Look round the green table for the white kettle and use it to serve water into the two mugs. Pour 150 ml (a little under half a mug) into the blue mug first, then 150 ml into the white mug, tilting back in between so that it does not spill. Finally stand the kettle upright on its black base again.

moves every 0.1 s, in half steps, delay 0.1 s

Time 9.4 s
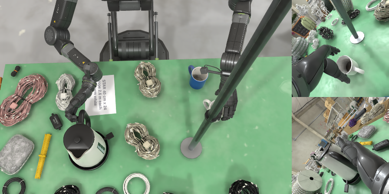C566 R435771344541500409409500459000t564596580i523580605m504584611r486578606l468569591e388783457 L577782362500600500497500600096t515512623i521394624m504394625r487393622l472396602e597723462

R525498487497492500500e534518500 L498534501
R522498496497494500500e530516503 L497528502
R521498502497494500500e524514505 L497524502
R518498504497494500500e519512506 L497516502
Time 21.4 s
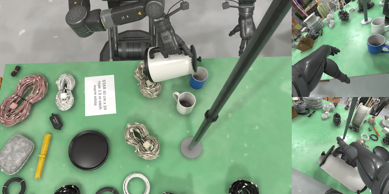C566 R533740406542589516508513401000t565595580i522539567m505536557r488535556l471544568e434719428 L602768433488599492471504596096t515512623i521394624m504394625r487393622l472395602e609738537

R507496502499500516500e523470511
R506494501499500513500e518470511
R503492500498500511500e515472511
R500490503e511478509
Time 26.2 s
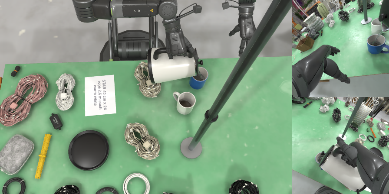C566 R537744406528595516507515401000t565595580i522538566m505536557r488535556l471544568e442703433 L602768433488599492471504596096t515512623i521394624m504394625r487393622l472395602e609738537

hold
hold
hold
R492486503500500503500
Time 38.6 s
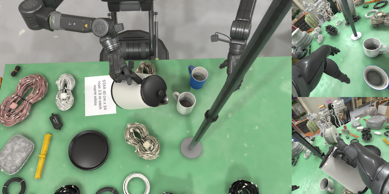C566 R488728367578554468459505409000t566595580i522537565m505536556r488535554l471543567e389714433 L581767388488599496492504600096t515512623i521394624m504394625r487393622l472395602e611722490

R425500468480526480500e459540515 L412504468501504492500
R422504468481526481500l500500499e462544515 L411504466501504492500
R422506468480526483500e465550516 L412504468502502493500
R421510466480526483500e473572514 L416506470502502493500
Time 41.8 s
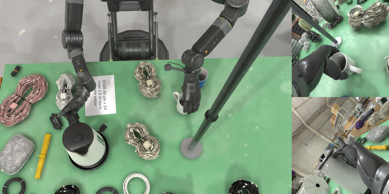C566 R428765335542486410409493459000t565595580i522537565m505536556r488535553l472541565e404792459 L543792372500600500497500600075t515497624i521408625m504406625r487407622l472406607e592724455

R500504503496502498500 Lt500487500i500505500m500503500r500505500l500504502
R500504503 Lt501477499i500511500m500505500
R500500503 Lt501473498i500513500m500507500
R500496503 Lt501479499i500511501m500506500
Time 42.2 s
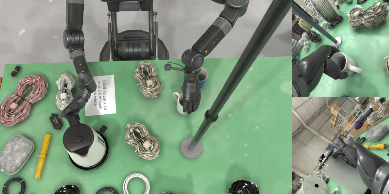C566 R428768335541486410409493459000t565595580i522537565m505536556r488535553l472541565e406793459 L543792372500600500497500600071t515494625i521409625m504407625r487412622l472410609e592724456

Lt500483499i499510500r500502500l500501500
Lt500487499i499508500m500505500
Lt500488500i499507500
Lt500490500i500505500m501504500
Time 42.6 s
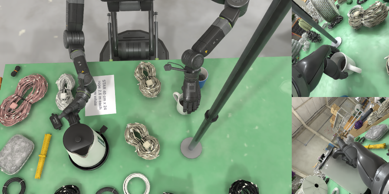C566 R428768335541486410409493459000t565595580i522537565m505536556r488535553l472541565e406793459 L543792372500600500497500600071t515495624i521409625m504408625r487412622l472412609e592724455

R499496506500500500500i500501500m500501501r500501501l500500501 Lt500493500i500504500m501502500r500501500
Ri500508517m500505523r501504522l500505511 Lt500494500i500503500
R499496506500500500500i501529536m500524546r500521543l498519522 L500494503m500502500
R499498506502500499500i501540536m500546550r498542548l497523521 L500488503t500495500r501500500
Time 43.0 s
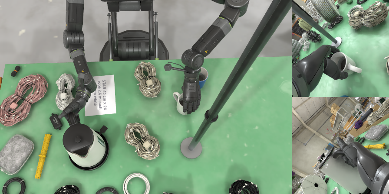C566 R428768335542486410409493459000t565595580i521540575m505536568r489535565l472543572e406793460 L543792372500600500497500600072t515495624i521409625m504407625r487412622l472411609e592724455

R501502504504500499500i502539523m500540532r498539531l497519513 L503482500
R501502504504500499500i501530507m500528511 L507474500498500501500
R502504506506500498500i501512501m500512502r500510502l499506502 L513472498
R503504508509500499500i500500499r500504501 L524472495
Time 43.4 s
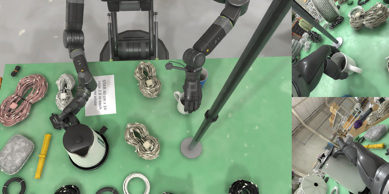C566 R429768336542488410409494459000t564595580i523585605m505580610r487575605l469565590e405793460 L544789372500600500497500600072t516496624i521409625m504407625r488412622l472411609e593723456

R503502508509500499500i500495500m500502501 L536478491r499500500
R500500507507500500500i500495500 L548486487
R500502507506500498500e505506504 L555490484
R500500507506498498500e512506506 L561492482
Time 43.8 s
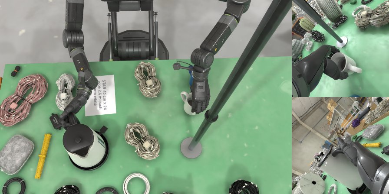C566 R430769337541493409409497459000t564595580i523581605m505584611r487578606l468568591e405793460 L553786369500600500497500600072t516496624i521409625m504407625r487412622l472411609e595723459

R496500505507498500500e508504504 L564494483
R484498505506500501500 L564494486
R472502506506500501500 L561496485
R469498508 L554494486e501500502
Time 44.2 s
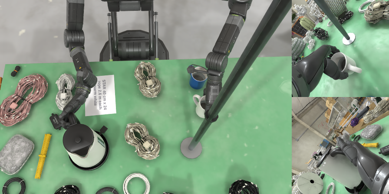C566 R428770338542498409409500458000t564595580i523580605m505584611r487578606l468568591e405794461 L567786365499600500497500600072t516496624i521409625m504407625r487412622l472411609e597724461

R466498518503500500500 L546498489e500498500
R466498535 L536500491
R464494549 L524506495
R464484559e451506541 L513506498
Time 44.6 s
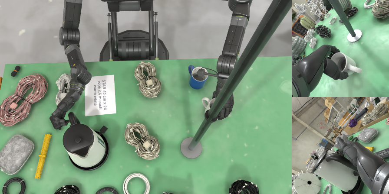C566 R421770343542500409409500458000t564595580i523580605m505584611r487578606l468568591e399795465 L576788363500600500497500600072t516496624i521409625m504407625r487412622l472411609e597724462

R463474564500500500500 L503508500
R463468564 L500510503
R468468558 L498510501
R476476542 L498506501
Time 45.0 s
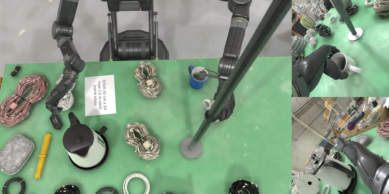C566 R414765356542500409409500458000t564595580i523580605m505584611r487578606l468568591e388796474 L577791362500600500497500600072t516496624i521409625m504407625r487412622l472411609e597726461

R486484525
Re486494505
L500498503t499495500
hold
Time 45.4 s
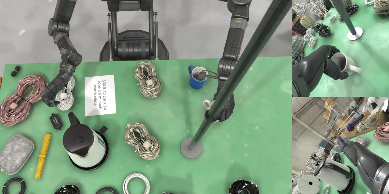C566 R411763360542500409409500458000t564595580i523580605m505584611r487578606l468568591e384795478 L577791362500600500497500600072t516495624i521409625m504407625r487412622l472411609e597726461

hold
L500498503
hold
R500498500 Lt499496500i500502501
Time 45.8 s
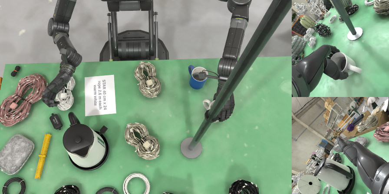C566 R411763360542500409409500458000t564595580i523580605m505584611r487578606l468568591e383795478 L577792362500600500497500600072t516495624i521409625m504407625r487412622l472411609e597726461

hold
R501498502 Li499503500
Lt499493500i499505500
Lt499489500i499507500m500504500r501501500
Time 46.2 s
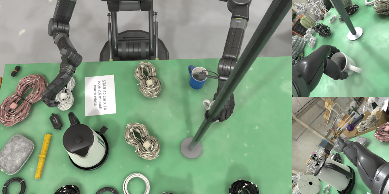C566 R412763360542500409409500458000t564595580i523580605m505584611r487578606l468568591e384795478 L577792362500600500497500600073t516495624i521409625m504407625r487412622l472411609e597726461

L500500503t499492500i500505500m500503500r500501500
Lt500497500i500502500m500501500
Lt500501500i500499500m500499500r500499500
Lt500502500i500498500m500499500r500498500l500499500
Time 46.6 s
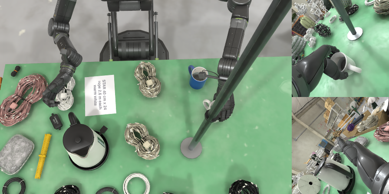C566 R412763360542500409409500458000t564595580i523580605m505584611r487578606l468568591e384795478 L577792362500600500497500600073t516495624i521408625m504407625r487412622l472411609e597726461

Lt500503500i500498500m500498500r500497500
Lt500503500i500498500m500497500r500497500l500498499
Lt500506500i500495500m500495500r500494500l500494498
Lt500511500i500494501m500490500r500488500l500489495
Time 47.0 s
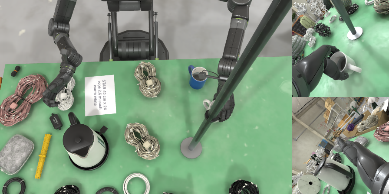C566 R412763360542500409409500458000t564595580i523580605m505584611r487578606l468568591e384795478 L577792362500600500497500600078t516498624i521406625m504404625r487409622l472410609e597727461

Lt500513499i500489499m500490500r500485500l500488494
R498498501 Li500493499l500491495
Ll500496498
hold
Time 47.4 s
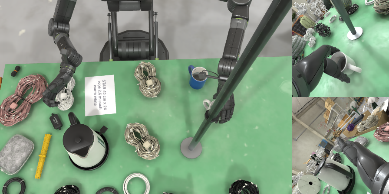C566 R412763360542500409409500458000t564595580i523580605m505584611r487578606l468568591e384795478 L577792362500600500497500600096t516512623i521395624m504394625r487393622l472397603e597727461

hold
Ll500499500
L498496501
hold
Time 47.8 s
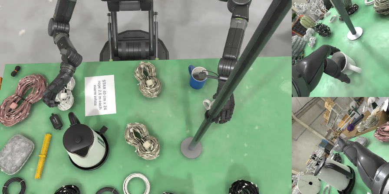C566 R412763360542500409409500458000t564595580i523580605m505584611r487578606l468568591e384795478 L577792362500600500497500600096t515512623i521395624m504393625r487393622l472396602e597727461

hold
hold
L500494503
L500482503
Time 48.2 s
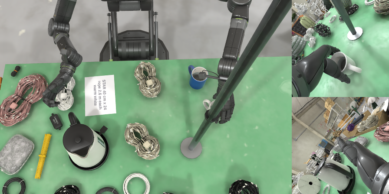C566 R412763359542500409409500458000t564595580i523580605m505584611r487578606l468568591e384795478 L577792362500600500497500600096t515512623i521395624m504393625r487393622l472397603e597727461

L500468503
L498450501
L501436504
L507432510
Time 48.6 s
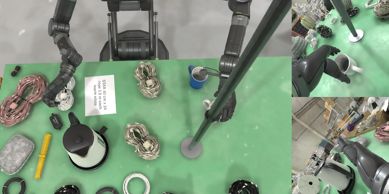C566 R412763359542500409409500458000t564595580i523580605m505584611r487578606l468568591e384795478 L577784362500600500497500600096t515512623i521395624m504393625r487393622l472397603e597725462

L517440517
L530452528
L540462538
L545470541e524490540
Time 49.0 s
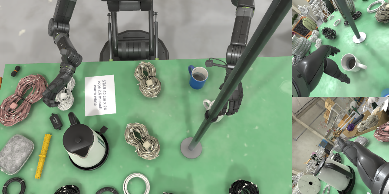C566 R412763359542500409409500458000t564595580i523580605m505584611r487578606l468568591e384795478 L582773366500600499497501600096t515512623i521395624m504393625r487393622l472397603e600721466

L545474541
L536482533
L524488522
L510492510
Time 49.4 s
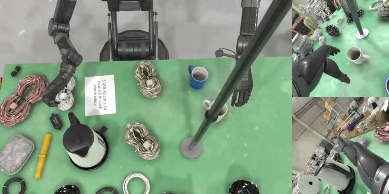C566 R412763360542500409409500458000t564595580i523580605m505584611r487578606l468568591e384795478 L591769374500600499497501600096t515512623i521395624m504393625r487393622l472397603e605720475

hold
hold
hold
hold
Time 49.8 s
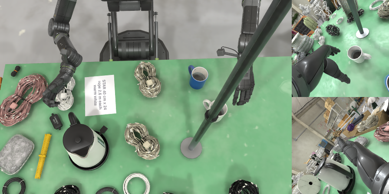C566 R412763359542500409409500458000t564595580i523580605m505584611r487578606l468568591e384795478 L592769375500600500497500600096t515512623i521395624m504393625r487393622l472397603e606720476

hold
hold
hold
hold
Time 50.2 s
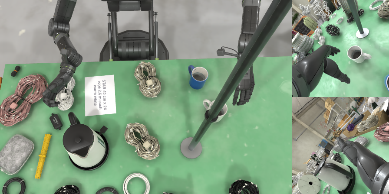C566 R412763360542500409409500458000t564595580i523580605m505584611r487578606l468568591e384795478 L592768375500600500497500600096t515512623i521395624m504393625r487393622l472397603e606720476

hold
hold
hold
hold
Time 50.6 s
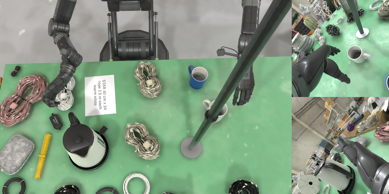C566 R412763360542500409409500458000t564595580i523580605m505584611r487578606l468568591e384795478 L592768375500600500497500600096t515512623i521395624m504393625r487393622l472397603e606720476

hold
hold
hold
hold
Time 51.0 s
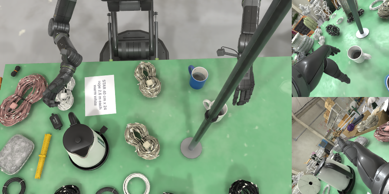C566 R412763360542500409409500458000t564595580i523580605m505584611r487578606l468568591e384795478 L592769375500600500497500600096t515512623i521395624m504393625r487393622l472397603e606720476

done
